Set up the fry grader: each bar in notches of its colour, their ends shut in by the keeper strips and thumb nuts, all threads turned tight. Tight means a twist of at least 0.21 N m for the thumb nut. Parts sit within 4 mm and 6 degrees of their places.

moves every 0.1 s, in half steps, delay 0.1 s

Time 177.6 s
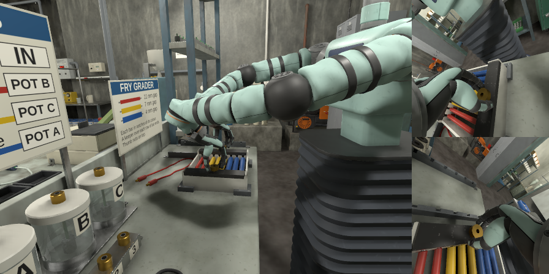C515 R515571463500600499578500562033t513516605i518562605m503562605e544503498 L506571412500600500416500446033t513483605i517438606m503438605e541513360

Rt500502499 Lt500497500i500503500m500501500
Rt500506499i500496500m500496500 L504498500t500493500i500507500m500505500
R503496501503502501500t500505500 L504498502502502499500
R501496502503504501500i500496500m500496500 L504498502502504499500t500498500i500507500m500505500
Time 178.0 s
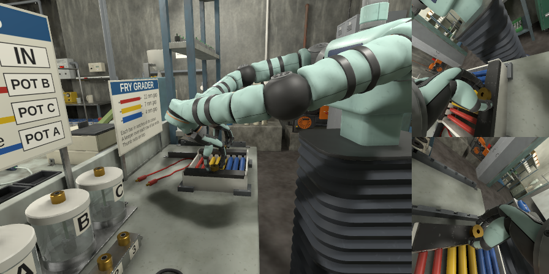C515 R515571463500600500578500562032t513517604i518562605m503562605e544503498 L506571413500600500416500446031t513482605i517439606m504438605e541514360

R501496502500506500500t500498500i500496500m500496500 L504498502500506500500t500499499i500508499m500505500
R504496502500510500500i500496500m500496500 L504498502500510500500i500502499m500505500
R504496502500516500500i499501500m500496500 L504496502500516500500m500505500
R503498501500546500500m500495500 L503498501500544500500t499497499i500503499m500501499
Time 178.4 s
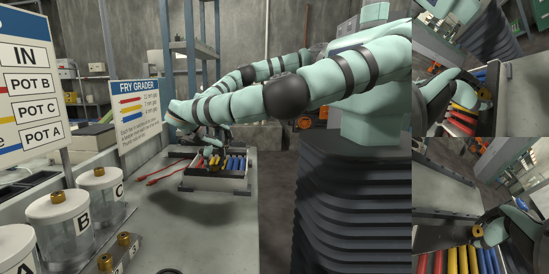C515 R515570463500600501581500558026t512518604i518557605m503557605e544503497 L506571413500600501413501450024t513482605i518445606m504445606e541514362

R503498501500586500500t501503500i500498500m501500500 L502498499501582502500t499492499i500506499
R503498501498608501500t501506499i500495499m501499499 L500498500499602503500t499490498i500508499m500501499
R503498501498612501500t501507499 L501496502498606501500
R503498501500614500500i499495499m500497499 L502496503498608501500m500503499
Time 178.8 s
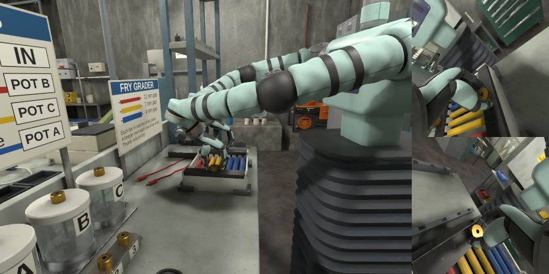C515 R516571463500600501600500505025t513519604i518557605m504557606e545503502 L506571412500600501400500501023t514481605i518445606m503445605e541512376

R503498501500614500500t501506499i500495499 L501496502498608501500e502486532
R503496501498614501500 L501496502498608501500e494476506
R503498501498614501500t502506499 L501496502498608501500e491476487
R502498499498612501500 L503496501500608500500t497493499e492486472
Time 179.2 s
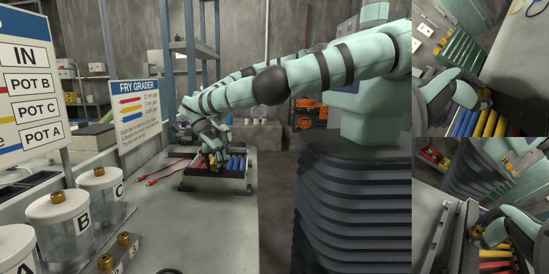C515 R516571463500600501569501427023t512520604i518556605m504556605e551503520 L505571412500600500433500574022t514480604i518445606m503445605e541508383

R502498499498612501500 L503498501500608500500
R502498499498602501500 L504498502500598500500
R502496499498588501500 L504498502500584500500
R502498499498578501500e506452513 L504498502500574500500
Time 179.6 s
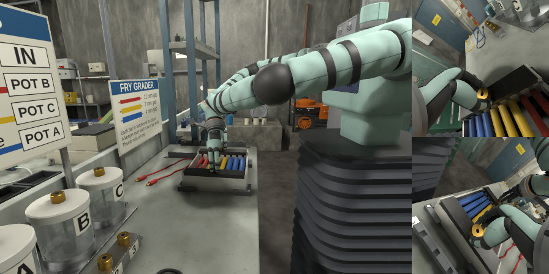C515 R515571463501600501493501400023t512520604i519556605m504555605e560498535 L505571413500600499505501600023t514480605i518445606m503445605e540509374

R503496498498552501500 L504496502500550500500
R503496498498520501500
R503496498
hold
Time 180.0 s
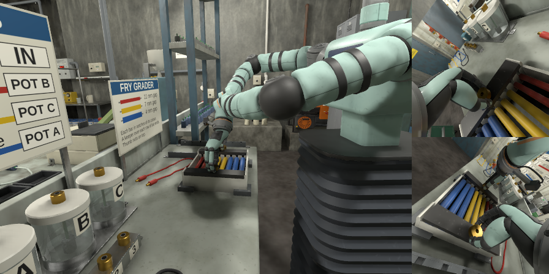C515 R515571463500600500455500411023t512520604i518556605m504555605e560490537 L505571413500600499541501591023t513480605i518445606m503445605e541515367

Ri499496499 Lt499495499i499508498
R503496498500496500500t501503500i500498500m500499500 L504496500502496499500t500498499i500503499m500502499
R504496500500490500500t500499500i500501500m500501500 L506496501502490499500t500501500i500499500m500499500
R503498501500466500500t500499500e503536501 L506498501500466500500
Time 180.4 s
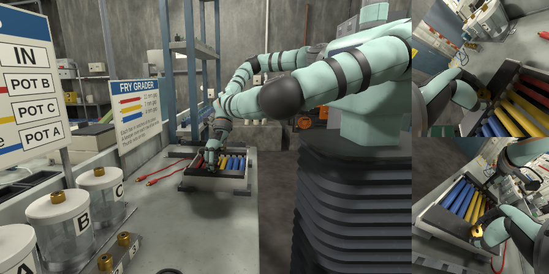C515 R515571463500600500456500410023t512520604i518556605m504555605e560491537 L505571413500600499540501592023t513480605i518445606m503444606e541515367

R503498501502434499500t500498500i500502500m500502500 L506498498500436500500t500502500i500498500m500498500
R506498501500412500500t500498500i500502500m500503500 L504496500500418500500t500503500i500498500m500498500
R504498500498398501500t500497500i500502500m500503500 L503496498501404502500t500504500i500497500m500496500
R504496500500390500500t500499500m500502500 L503496498501396502500i499494499m500496500
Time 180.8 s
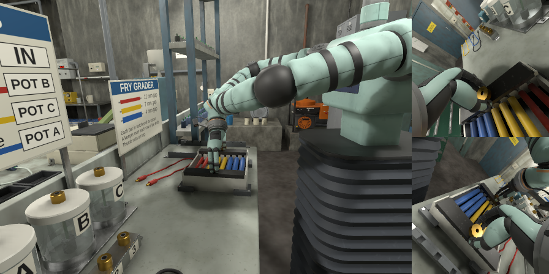C515 R515571463501600501490501401027t512518604i518559606m503557605e560500535 L505571413501600499507501600027t513481605i518441607m503442606e540508375

R503496498500384500500i500502500m500502500 L503496498500392500500t500501500i499496499
R503496498500384500500m500502500 L504496495500392500500i499498499
R502496499503384501500e453498402 L504496495503392501500
R502496499504384502500m500502500 L506496498503394501500i500501500e500516486
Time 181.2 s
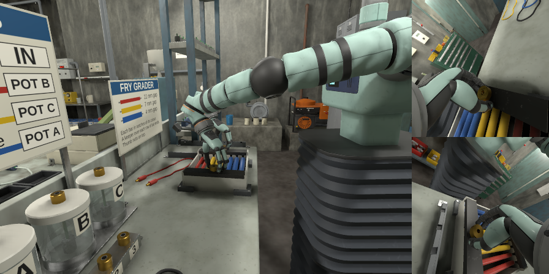C515 R516571464501600499576499435031t512517604i519561606m503560605e551506519 L505571413500600499425501566034t512484605i518437606m503438606e540505384

R502496499504384502500t501500500i499501500 L508496497500394500500e501530457
R500494500504384502500 L507498496500392500500e501538428
R500496500504384502500 L505498497500392500500e506542406
R500496500504396502500e492494465 L503496498502402499500
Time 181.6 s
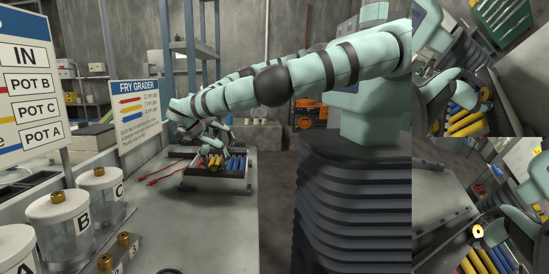C515 R515571464500600499598500517032t512517604i518562606m503562605e545505501 L506571413500600500401500489034t512484605i517438606m503438606e540510374

R501496502504438502500 L503496498503442501500t500499500
hold
hold
hold
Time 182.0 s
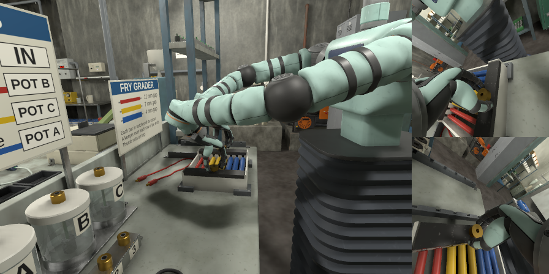C515 R515571463500600500578500562033t513517604i518562606m503562605e544504498 L506571413500600501416500446033t512484605i517438606m503438606e542514360

hold
Ri500498500m500499500 Lt500499500i500502500m500502500
Rt500505500i500494500m500495500 L503496501t500495500i500506500m500506500
R503496501500502500500 L501496502497502499500t500494500i500506500
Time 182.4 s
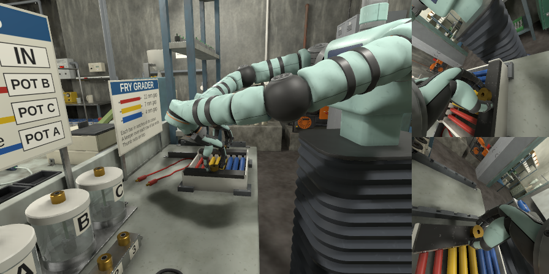C515 R515571464500600500578500562032t513517604i518562606m503562605e544504497 L506571413500600501416500446033t512484605i517438606m503438606e542514360

R502498503499504498500i500494500m500495500 L501496502497504499500t500499500i500507500m500506500
R502498503500506500500t500504500i500499500m500495500 L504496502500506500500i500507500m500506500
R503498501500512500500t500499500i500498499m500499500 L504496502500512500500i500502499m500506499
R503496501500524500500t501504499i500496499m500499499 L503498501500524500500m500507499
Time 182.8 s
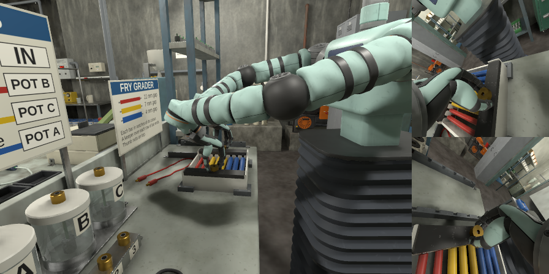C515 R515571464500600500580500560024t512520604i518557606m503557606e544504498 L506571413500600500414500448025t513482605i518444606m503445606e541514362

R503498501500558500500t501507499i500494499m500498499 L502498499500556500500t500493499i500505499m500501499
R503498501498594501500 L501498497498588501500t500489498i500508498m501501499
R503498501498610501500t501507499 L500496500498604501500
R504498500500612500500m500497499 L501496502498608501500t499492498m501503498
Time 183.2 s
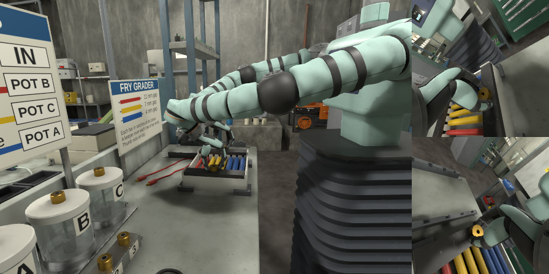C515 R515571464500600500595500530024t512520604i518556606m503557605e544504501 L506571413501600500403501478024t514482605i518445606m503447606e540512374

R503498498500612500500 L500496500499608503500e505488544
R503498498498612501500e536518586 L500494500501608502500i499508498e498480516
R502498499498614501500 L502496499500608500500e494478494
R502498499498614501500 L502496499498608501500e490482478
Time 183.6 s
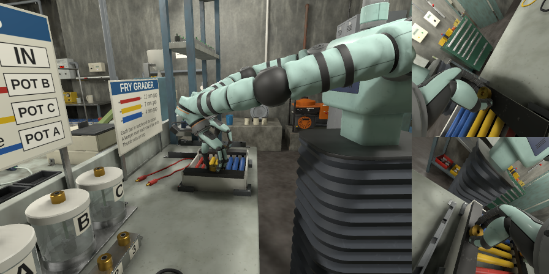C515 R516571463500600501579500439023t512520605i518556606m503557605e550505517 L505571413500600500423499564023t514480604i518444606m504445605e541509384

R500498500498612501500 L500496500498608501500
R499498498498610501500 L501496502500604500500e498516453
R499498498498600501500 L501496502500594500500
R502496499498586501500 L501496502500584500500
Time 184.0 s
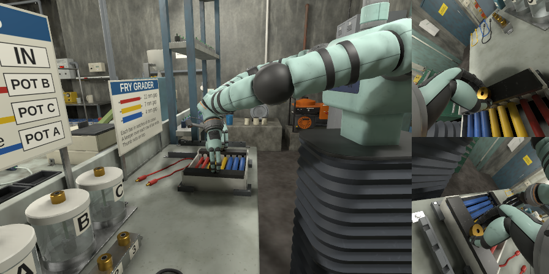C515 R516571463500600501515501401023t512521604i518557606m503557605e560503535 L505571413500600500484500599023t514480604i518444606m504445605e540509376

R502496499498570501500t502506499i499493498m500499500 L502496503500568500500
R503496498498538501500 L501496502501536502500
R503496498498512501500t502505499i499494498e496490498
Rt503505499i499495499m500501500 L504496502
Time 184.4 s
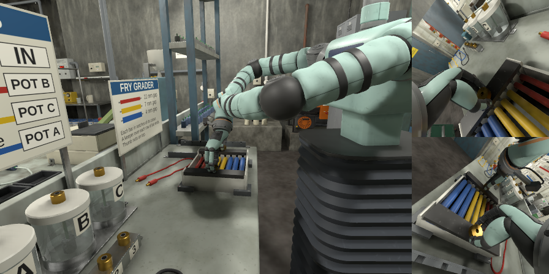C515 R515571463500600500456500410023t512520605i518556606m503556605e562495539 L505571413500600500541501591023t513480604i518445606m504445605e541515367

Ri499496499
R503496501500498500500t502503500i500498500m501500500 Lt500496500i500505499m500504499
R504496500500492500500t500501500i500499500m500499500 L504496502502494499500t500499500i500501500m500501500
R503498501502478499500t499499500i501500500m499500500e501520497 L504496502502478499500t500501500i500499500m500499500
